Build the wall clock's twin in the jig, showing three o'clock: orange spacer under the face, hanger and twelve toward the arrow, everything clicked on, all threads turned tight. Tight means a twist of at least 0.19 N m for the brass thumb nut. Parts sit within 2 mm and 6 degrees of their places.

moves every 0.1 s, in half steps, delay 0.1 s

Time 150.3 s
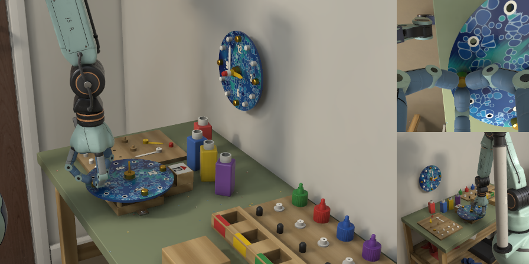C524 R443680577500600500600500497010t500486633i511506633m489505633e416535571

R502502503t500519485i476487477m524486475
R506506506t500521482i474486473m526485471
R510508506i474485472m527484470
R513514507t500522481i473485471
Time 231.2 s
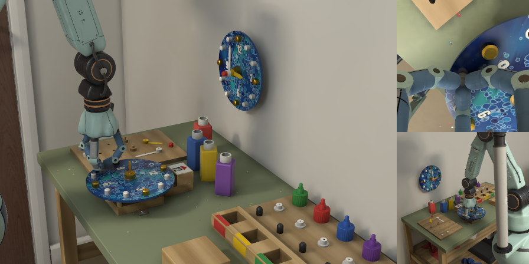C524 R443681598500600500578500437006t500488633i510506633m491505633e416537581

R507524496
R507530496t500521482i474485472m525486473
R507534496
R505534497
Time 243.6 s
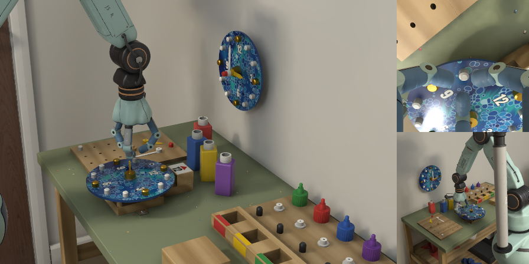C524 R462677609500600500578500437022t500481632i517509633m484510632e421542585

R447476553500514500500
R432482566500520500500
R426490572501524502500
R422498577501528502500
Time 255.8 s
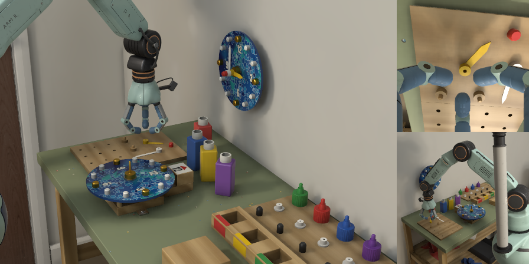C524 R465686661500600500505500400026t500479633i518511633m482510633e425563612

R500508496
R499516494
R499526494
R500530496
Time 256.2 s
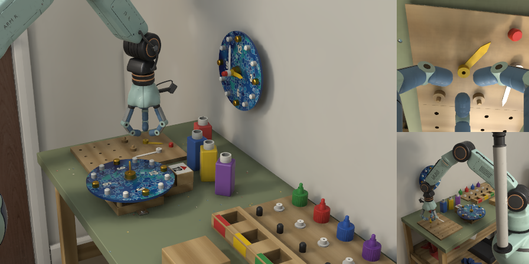C524 R465688660500600500505500400026t500479633i518511633m482510633e425564612

R501526497
R500518500
R500510500
hold
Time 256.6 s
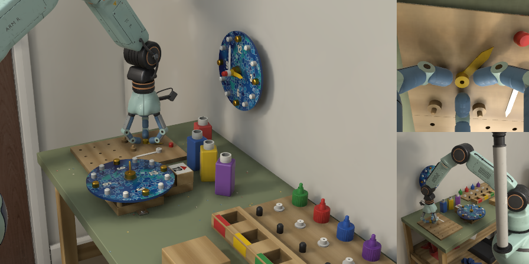C524 R465693659500600500505500400026t500479633i518511633m482510633e427567614

R500500500
Rt500506500i495497500m505498500
hold
Rt500505499i495497499m505497499
Rt500504499i495497499m505497499
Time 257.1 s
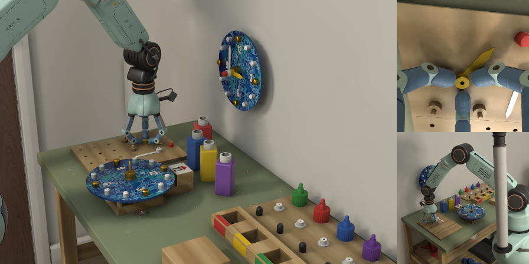C524 R465693659500600500505500400021t500482633i516509633m484509633e427567614

Rt500504500i495497500m504497500
Rt500504500i496497500m504498500
Rt500500499i498498498m502499499
Rt500502497i495497495m505497496
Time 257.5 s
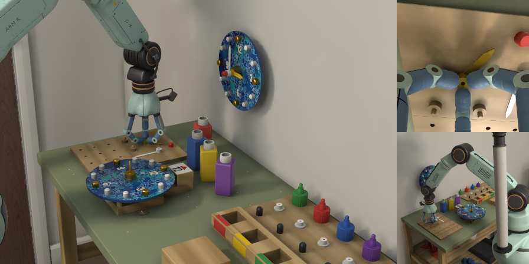C524 R465693660500600500505500400010t500487633i511507634m488507633e427567614

R500500500
R500490500i496498497m504498497
R500476500t500504498i496497497
R501454493500504500500i495497497m505497497
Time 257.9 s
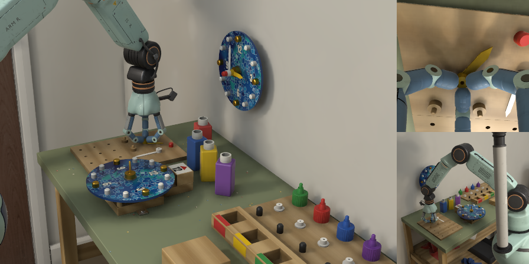C524 R465692659500600500505500400010t500486632i511506632m489506632e427566614

R499438482500512500500t500505497i494496496m505497496
R499428462500522500500m506496495
R498428439500528500500t500506496i493496495m507496495
R499436425500534500500i492495494m508495494
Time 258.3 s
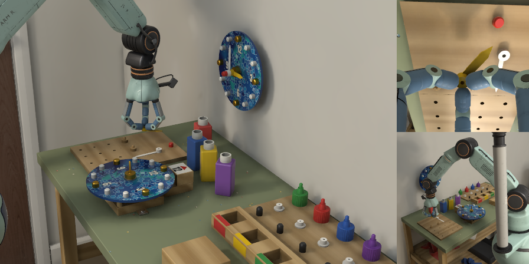C524 R465680655500600500496500400010t500486632i511506632m489506632e423557608

R499448420498536501500
R498460419499536503500t500507495i491494493m509494493
R499468418498538501500
R498474416498538501500
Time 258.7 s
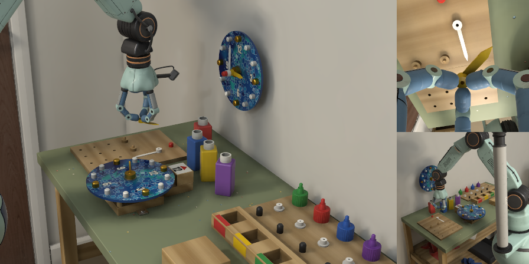C524 R464668639500600501470501405010t500486632i511506632m489506632e419545595

R498478416498536501500
R499482413498536501500
R497486410498538501500
R498488402500538500500
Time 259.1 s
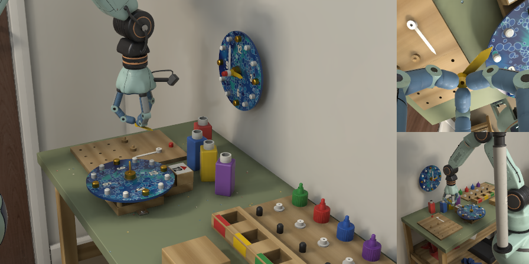C524 R463663620500600500445500416010t500486632i511506632m489506632e415538585

R498492400500534500500
R498500400498530501500
R498508407498524501500
R498516428497514499500
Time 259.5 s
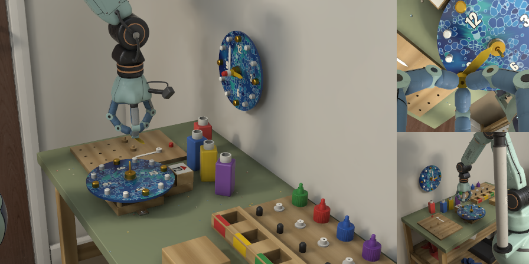C524 R462662599500600501425500434010t500486632i511506632m489506632e411533575

R499522450
R500528475
R501528493
R500518500
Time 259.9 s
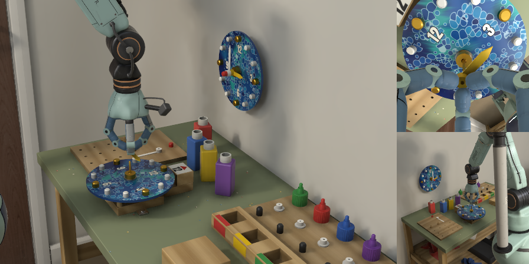C524 R462666587500600500421500439010t500486632i511506632m489506632e413533572

hold
hold
hold
R498502501500504500500t500514490i484489486m516489485
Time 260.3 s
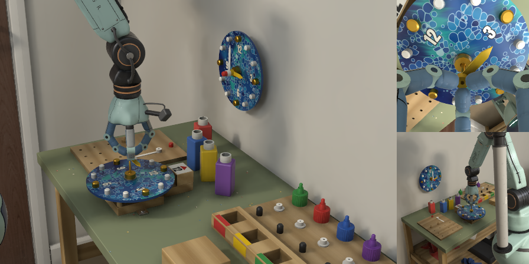C524 R462668587500600500421500438010t500486632i511506632m489506632e414534573

R496504500500506500500t500517487i480487481m520487480
R494508501500506500500t500517486
R496510500t500518486i479487480m521487479
R498508501t500518485i479486479m521486478
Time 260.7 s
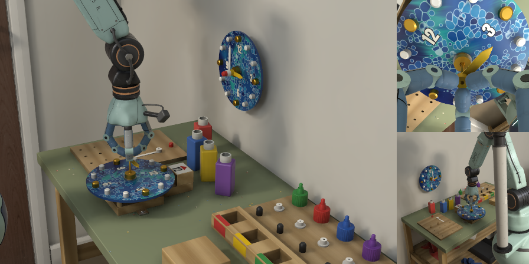C524 R461669587500600500419500441009t500486632i511506632m489506632e415534573

R500506500i478486479m522486478
R500506500t500519484i478486478m522486477
R500508500i477486477m523486476
hold
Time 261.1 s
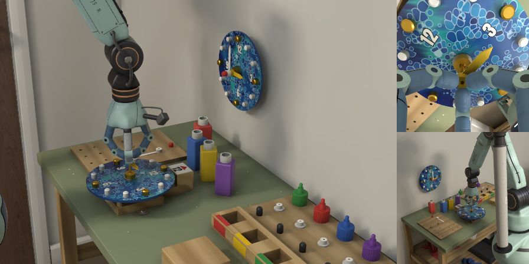C524 R461671587500600500419500441009t500486633i511506632m489506632e416535573

Rt500520482i476485475m524485474
hold
Rt500521482i475485474m525485473
Rt500521481i475484473m525484472
R498502501
R498510501t500522480i474484472m526484470
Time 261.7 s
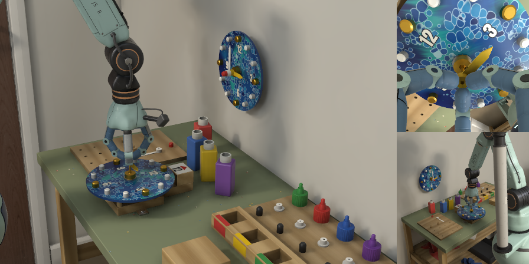C524 R461671587500600500419500441009t500486633i511506632m489506632e416535573

R500518500
R500520500t500523479i473483470m526483469
R500520500t500523478i473483469m527483467
R500512500
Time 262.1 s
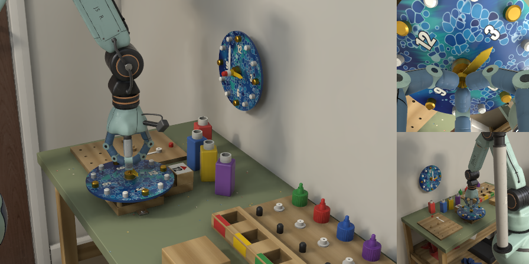C524 R461675587500600500419500441009t500486633i511506632m489506632e419537574

R500504500
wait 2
R500502500
R500504500500502500500
R500506500
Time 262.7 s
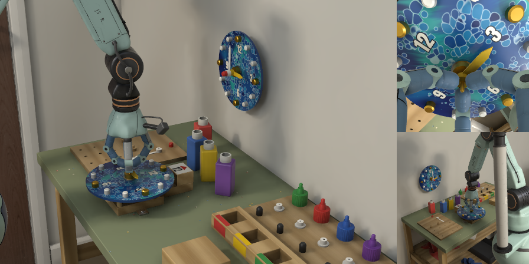C524 R461676587500600500419500441009t500487633i511506632m489506632e420538575

R500510500
R500514500
R500516500
R500518500t500523480i472483467m528484468
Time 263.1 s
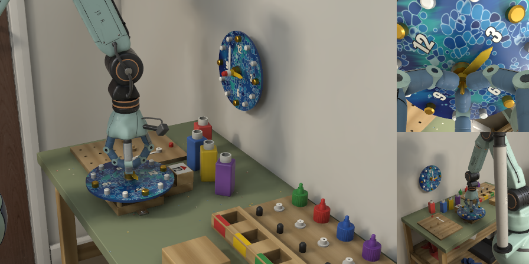C524 R461677587501600500418500442009t500487632i511507632m489506632e420538575

R500516500
R498512501
R498506501
R498500501
R497496502
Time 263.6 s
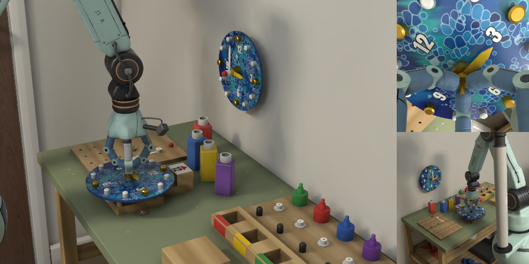C524 R461677587501600500418500442009t500487632i511507632m489506632e420538575

hold
R498496501
hold
hold
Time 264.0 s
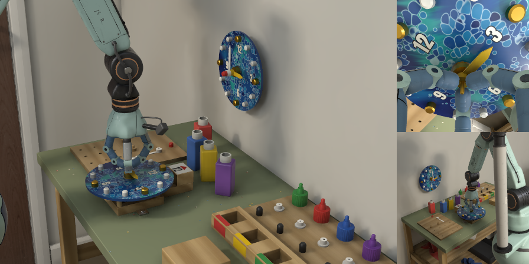C524 R461676587500600500418500442009t500487633i511506633m489506633e420538575

R500502500
R499504498t500518485i476486476m523487476
R500504500t500507495i490494493m509495493
Rt500499500i501500500m499500500
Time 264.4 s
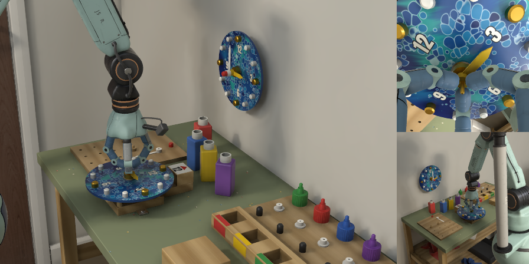C524 R461677587500600500418500442009t500486633i511506633m489506633e420538575

Rt500497500i503502500m497502500
Rt500495500i505503500m495503500
Rt500492500i508505500m493504500
Rt500495500i506503500
Ri503502500
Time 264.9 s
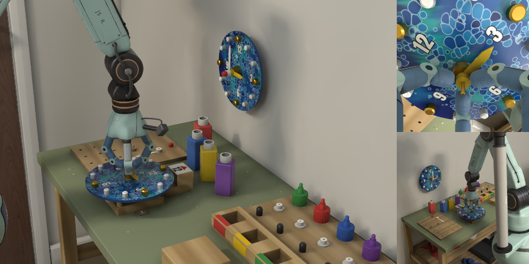C524 R461677587500600500418500442020t500481633i515509632m485509632e420538575

R500498500
R500484500
R500468500
R500460504500496500500
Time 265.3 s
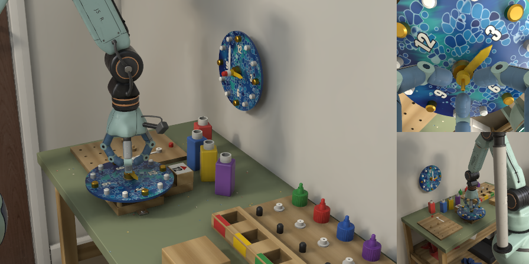C524 R461675587500600500418500442026t500479633i518511632m482510632e419537575

R502462512501490502500
R506470527501472502500
R507482537500452500500
R511488544500438500500
